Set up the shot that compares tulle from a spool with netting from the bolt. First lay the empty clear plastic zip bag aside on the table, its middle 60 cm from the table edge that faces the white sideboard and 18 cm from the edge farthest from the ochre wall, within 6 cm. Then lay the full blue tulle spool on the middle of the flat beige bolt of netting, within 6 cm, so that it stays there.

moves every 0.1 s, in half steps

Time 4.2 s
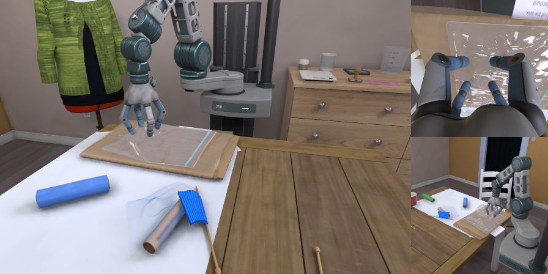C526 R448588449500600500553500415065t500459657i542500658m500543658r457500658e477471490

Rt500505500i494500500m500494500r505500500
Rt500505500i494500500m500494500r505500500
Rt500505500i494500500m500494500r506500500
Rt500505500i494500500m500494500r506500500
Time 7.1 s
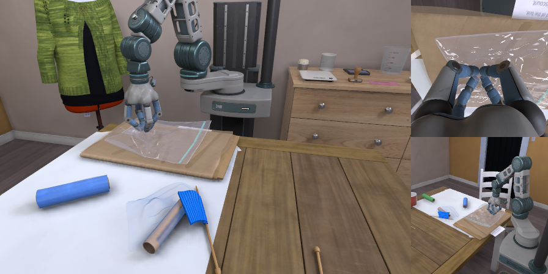C526 R448588449500600500553500415008t500486654i513500654m500513653r484500653e477471490

R500480500
R502464500500502500500t500513493
R501448498m500479488r516500490
R509436494
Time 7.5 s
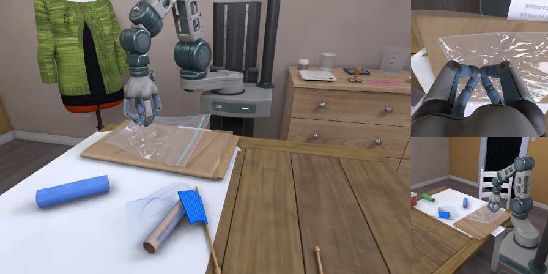C526 R448580449500600500552500415008t500486654i513500654m500513653r485500652e480470495

R518428489
R523430486m500479487
R523440486i479500487
R519454487501500498500
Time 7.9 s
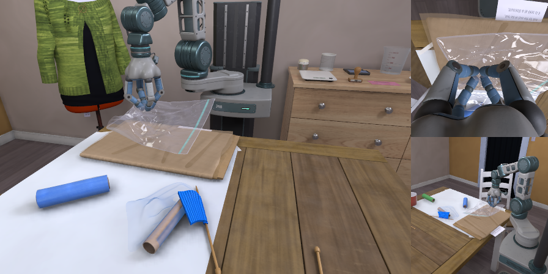C526 R452566446499600500552500415007t500486654i513500654m500513654r485500652e487468501

R514468490
R507482494
hold
hold
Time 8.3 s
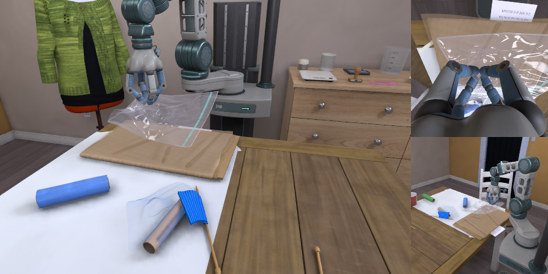C526 R454561445500600500552500415007t500486654i513500654m500513654r485500652e488468502

R502500500
R514500492
R530502482
R550502469498500500500
